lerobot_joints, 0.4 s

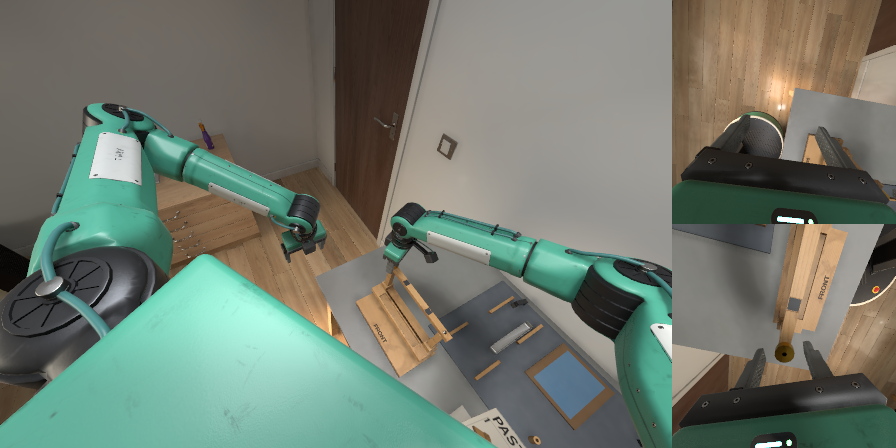R joints 75 1 -107 74 79 -71 -4, 559 97 263, 1 -2 -100, -99 14 -2, 56. L joints 87 65 -122 127 -122 70 130, 417 343 312, 8 15 -98, 86 -51 -1, 97. Torso joints 908. Base. Head 32 50. Camera 122 44 934, 54 34 -77, 53 -85 0
{"right_j1.pos": 75.3, "right_j2.pos": 0.7, "right_j3.pos": -106.5, "right_j4.pos": 74.0, "right_j5.pos": 78.6, "right_j6.pos": -70.9, "right_j7.pos": -4.3, "right_grip.pos": 51, "left_j1.pos": 87.4, "left_j2.pos": 65.0, "left_j3.pos": -122.1, "left_j4.pos": 126.9, "left_j5.pos": -121.7, "left_j6.pos": 70.5, "left_j7.pos": 130.3, "left_grip.pos": 88, "t1.pos": 908.1, "forward.pos": 0.0, "left.pos": 0.0, "turn_left.pos": 0.0, "pan.pos": 32.2, "tilt.pos": 50.0}

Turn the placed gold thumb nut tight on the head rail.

{"right_j1.pos": 77.0, "right_j2.pos": 0.4, "right_j3.pos": -108.9, "right_j4.pos": 74.4, "right_j5.pos": 80.3, "right_j6.pos": -69.0, "right_j7.pos": -52.4, "right_grip.pos": 51, "left_j1.pos": 87.5, "left_j2.pos": 65.1, "left_j3.pos": -122.1, "left_j4.pos": 127.0, "left_j5.pos": -121.6, "left_j6.pos": 70.5, "left_j7.pos": 130.3, "left_grip.pos": 88, "t1.pos": 907.4, "forward.pos": 0.0, "left.pos": 0.0, "turn_left.pos": 0.0, "pan.pos": 32.1, "tilt.pos": 50.0}
